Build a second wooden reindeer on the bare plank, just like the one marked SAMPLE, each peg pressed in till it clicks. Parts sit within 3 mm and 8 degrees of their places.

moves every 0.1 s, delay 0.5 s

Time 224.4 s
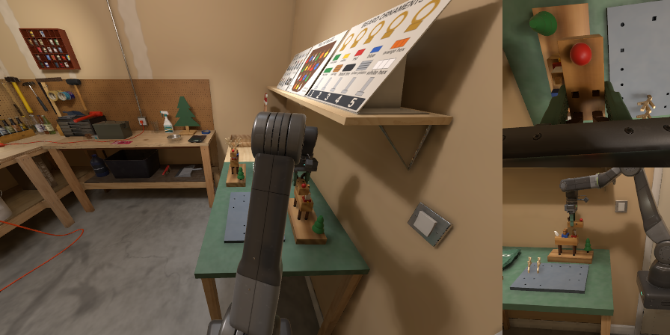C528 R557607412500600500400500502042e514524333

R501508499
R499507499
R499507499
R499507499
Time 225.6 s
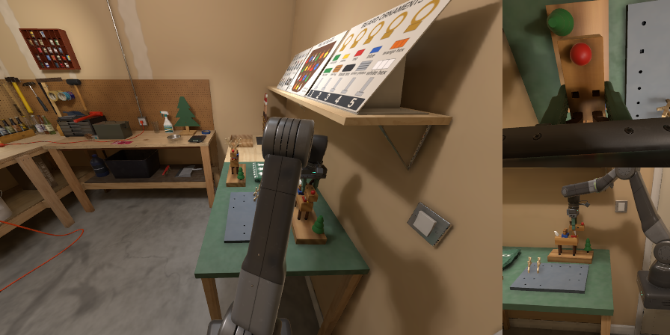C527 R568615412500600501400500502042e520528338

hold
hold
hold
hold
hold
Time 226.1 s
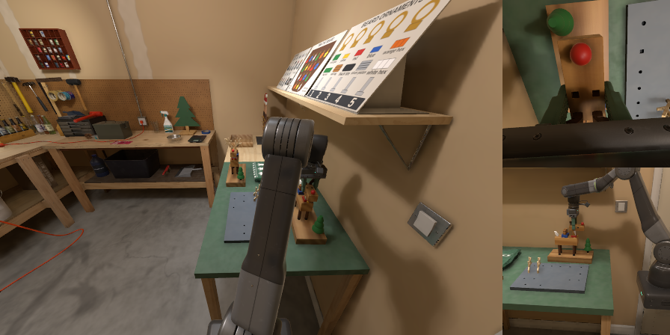C528 R568615411500600501400500502042e519528337

hold
R499493497
R499487495
R499481493
R498479492
R491482494
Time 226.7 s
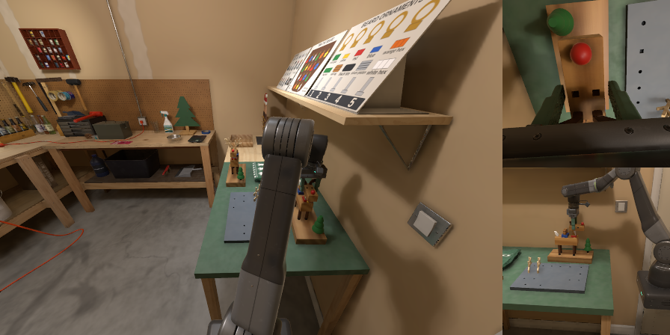C528 R568615411500600501400500502056e519528337

R481487496
R467493498
R457498500500501500500
R453503505500504500500
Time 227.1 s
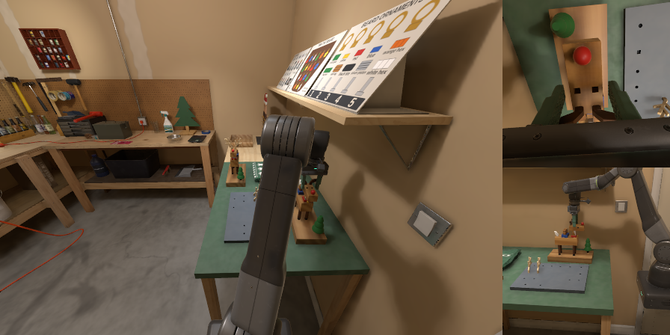C528 R568609409500600501400500502056e519526335

R454508511500508500500
R461515521500518499500
R468520529500528498470
R472523532501533498500
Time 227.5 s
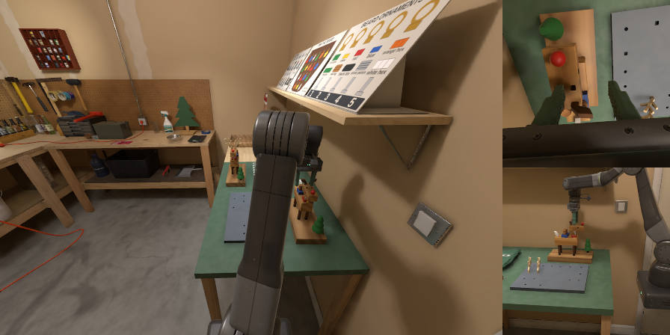C528 R557605409500600501400500502056e514523331

R473523532502533498500
R473523531502533498500
R473523532502533498500
R473523532503533498500
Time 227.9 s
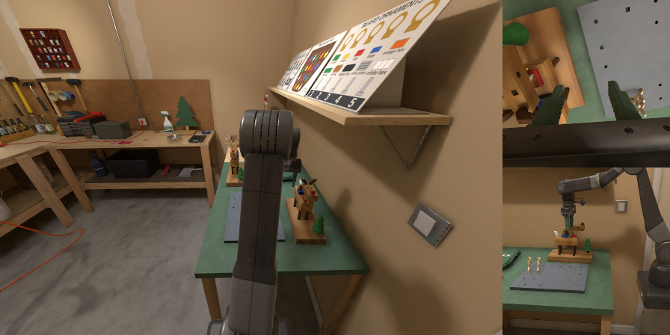C527 R539610416502600500403502523056e507523332

R473523531503533498500
R474523531503533497500
R474523531503532497500
R475522529504530498500
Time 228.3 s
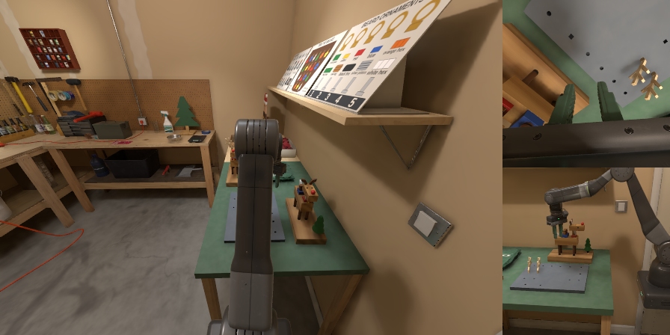C528 R526622433506600500430504571026e501532348

R479520525504526498500
R486516517502516499500
R491511509501506500500
R496505503
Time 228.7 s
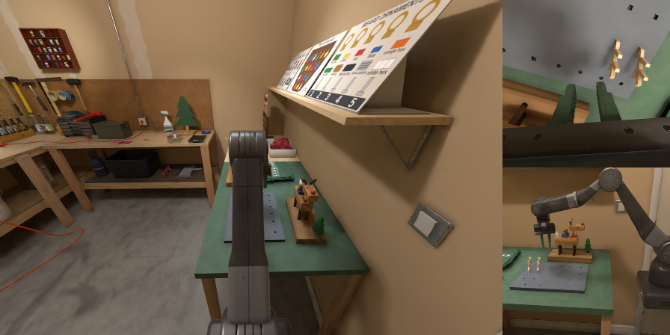C528 R516631445510600500467504594026e497540358

hold
hold
hold
hold
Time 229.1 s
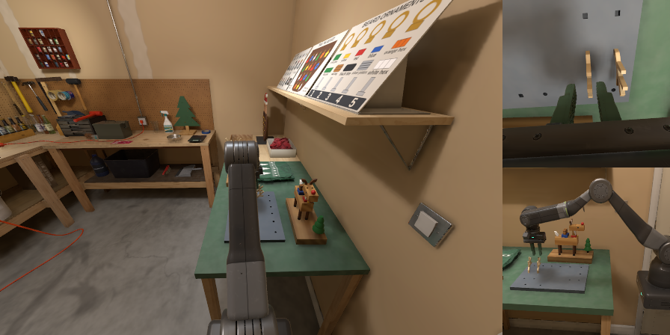C528 R509639455512599499498501600026e492551367

R501503499
R501508499
R501516499
R501523499
R500529499
R500530499
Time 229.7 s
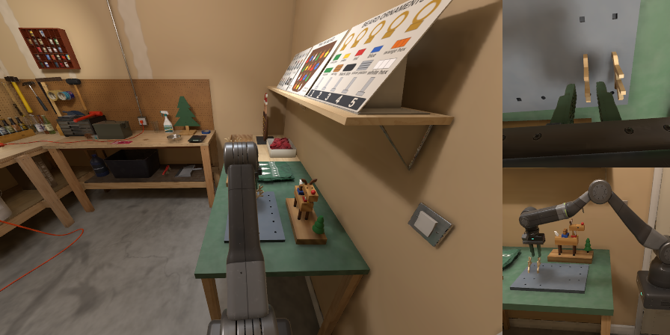C528 R508640456512599500498500600026e491552369

R500529499
R500526499501500500500
R500519499
R500511498
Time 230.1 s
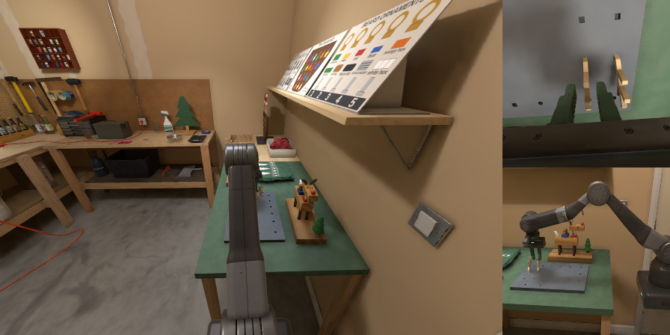C528 R508647456512599500498500600026e491554370

R500504498
hold
hold
R500499500500500500474
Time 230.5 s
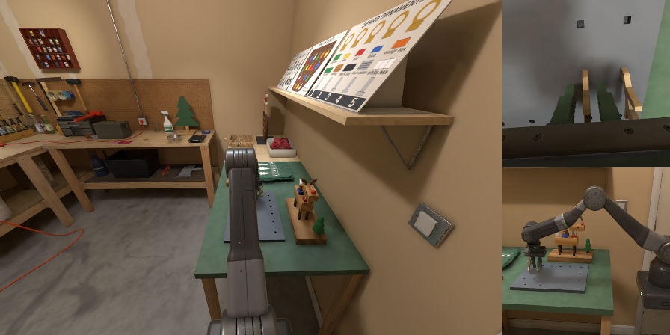C528 R508660456512599500498500600026e491559374

hold
hold
hold
hold
hold
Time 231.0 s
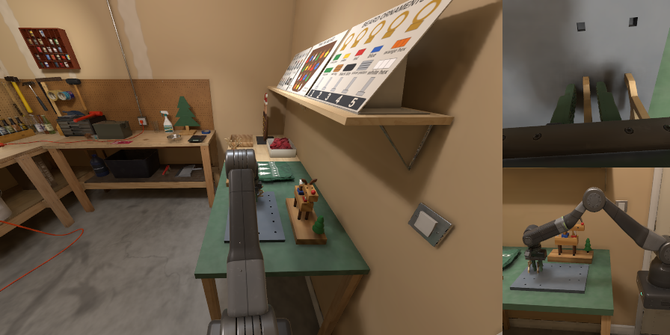C528 R508663455512599501498500600026e491560375

hold
hold
R500493499
R501486499
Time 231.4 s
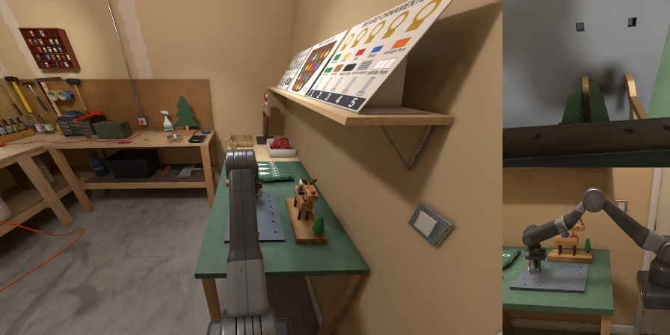C528 R508663456512599500498500600008e491560375

R502473497
R503463495
R507455489500500499500
R513452483500501498500
R518453477500501498500
R521457473499500498500
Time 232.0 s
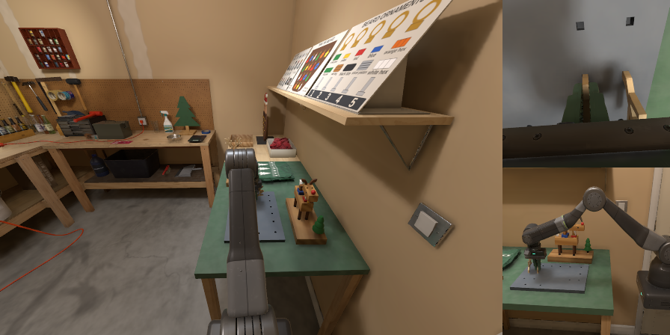C528 R508659455512599500498500600008e491557372

R524461469499500498500
R526465466500501498500
R528468464500501497500
R529471463
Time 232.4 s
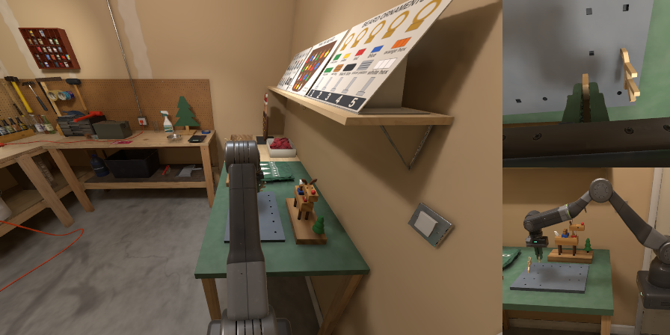C528 R512640450514599501499499600008e494545363

R529472463499500498500
R529472462500501498500
R529472462500501498500
R530473462499500497500
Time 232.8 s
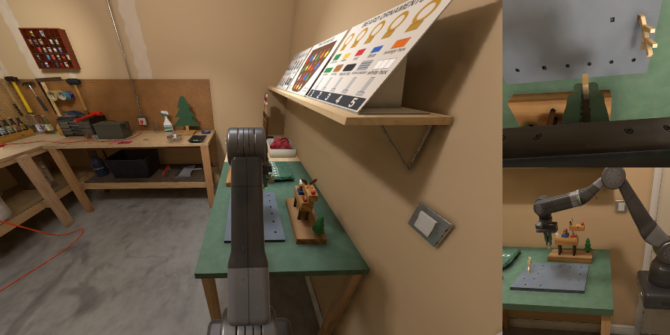C528 R521625438516599501499499600008e497535352

R533473465499500497500
R536474469500501498500
R542479480500501498500
R547486492
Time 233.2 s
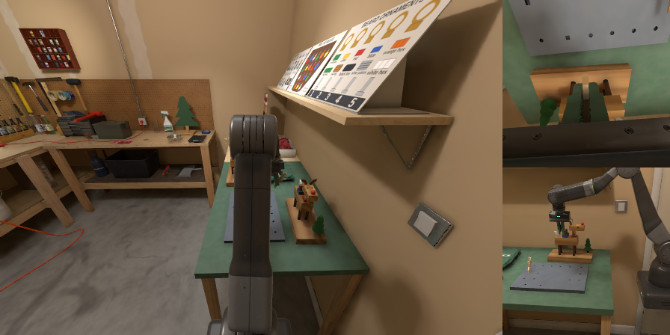C528 R534613422519598500500500600008e501525337

R546494506499501498500
R541500513500501497500
R528504511
R516504506
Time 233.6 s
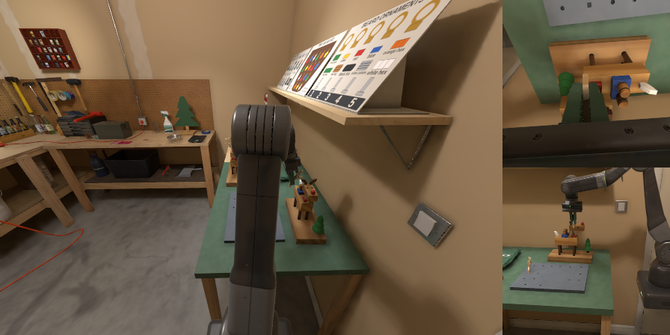C527 R548601407522597500501500600008e505519324

R506502502
hold
hold
hold
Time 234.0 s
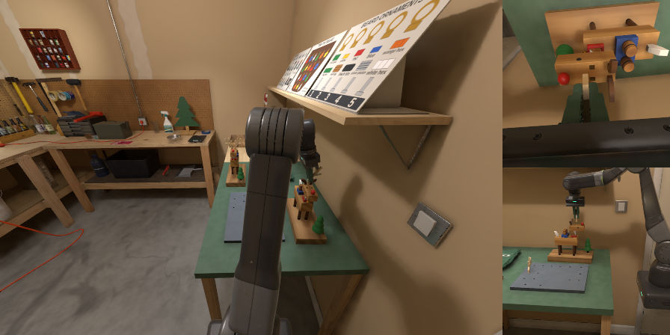C528 R568598408525597499502500600008e511522329

hold
hold
hold
R498499498
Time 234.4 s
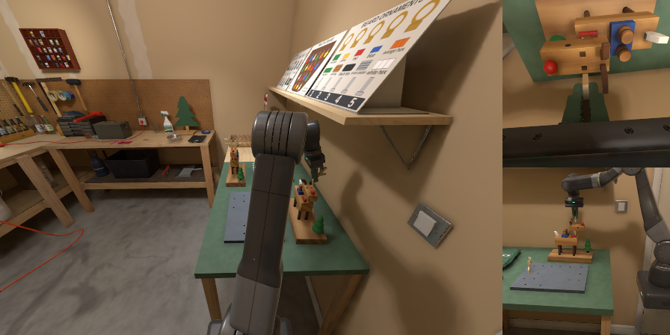C528 R573599410526597500502500600008e514523331

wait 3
R500502499
R500505498
R500507498
R499508498
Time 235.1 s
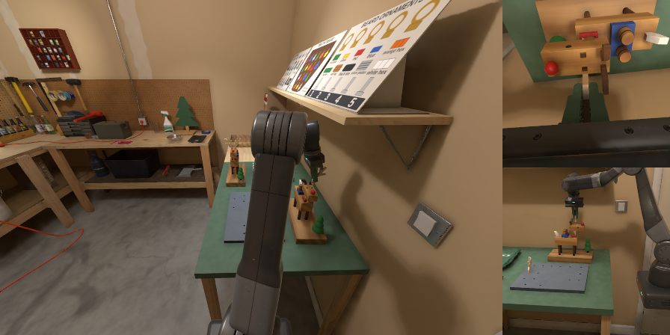C528 R572599410526597500502500600008e513523331

R499508499
R499507499
R499506499
R499505498
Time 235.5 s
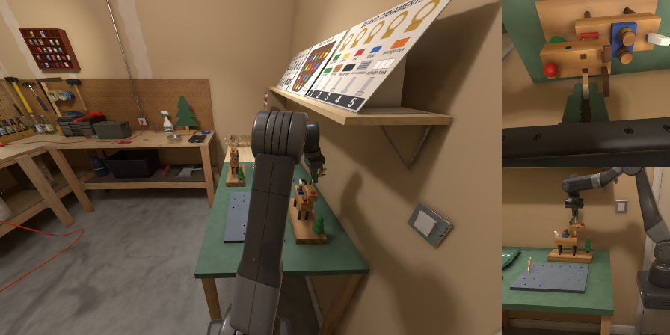C528 R572601409526597499502500600008e514523331

R500505498
R500506499
R499507499500500501500
R499509499
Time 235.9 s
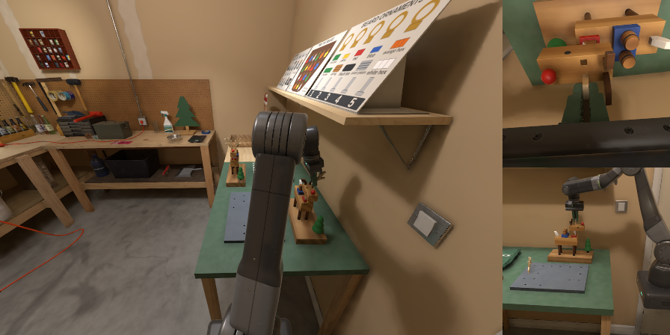C528 R572605410526597500502500600008e514524332

hold
R499509500
hold
hold
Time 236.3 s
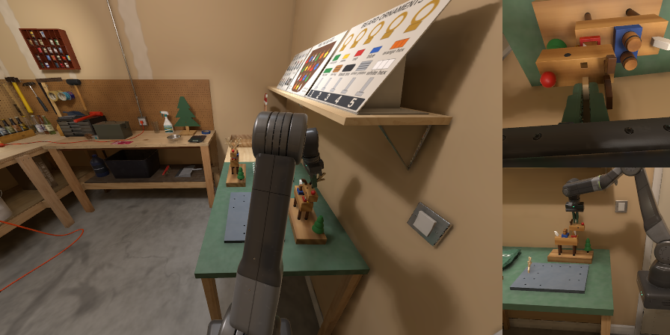C527 R573606410526597500502500600008e514524333

R499503500
R499499499499500500510
R499499499499500500508
hold
hold
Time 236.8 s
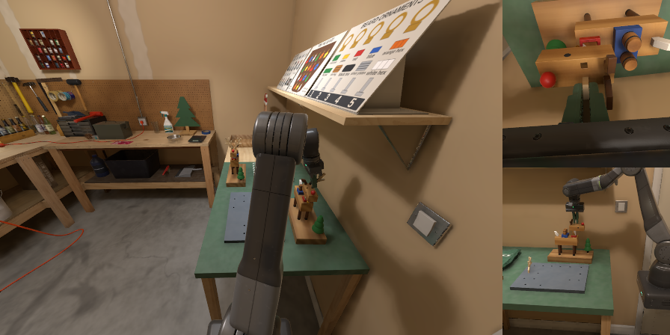C527 R573606410525597500502499600008e514524333

hold
hold
hold
hold
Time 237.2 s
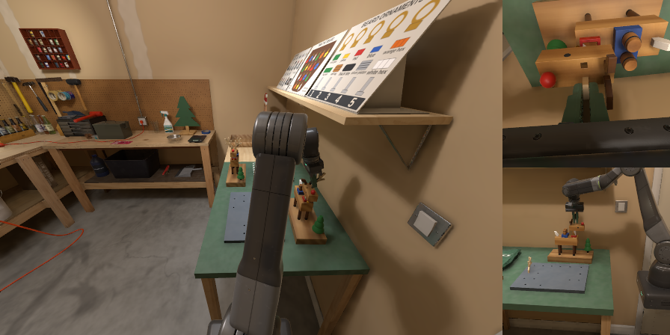C528 R572606409525597499502500600008e514524333

hold
hold
R493498499
R486498499
R476498499
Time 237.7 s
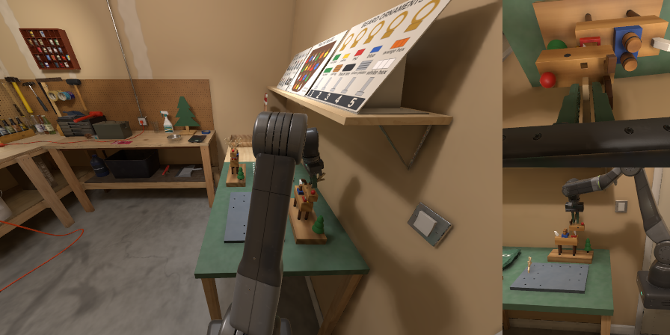C528 R572606409525597499502500600016e514524333

R468498499
R463498499
R462499501
R463504512500500502500
R463512523500500505500
